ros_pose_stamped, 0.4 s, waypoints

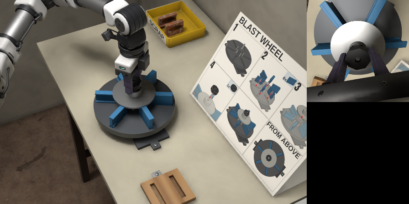R 627 -103 129, 0 0 -100, 80 60 0, 44. Base. Camera 240 -932 1036, 32 60 -73, 88 -48 0
pose: {position: {x: 0.6265, y: -0.1027, z: 0.1289}, orientation: {x: -0.448, y: -0.894, z: -0.001, w: 0.001}}
gripper: {position: 0.0442}
base: {forward: 0.0000, left: 0.0000, turn_left: 0.000}

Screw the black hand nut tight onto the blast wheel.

pose: {position: {x: 0.6265, y: -0.1028, z: 0.1289}, orientation: {x: -0.448, y: -0.894, z: -0.005, w: 0.001}}
gripper: {position: 0.0581}
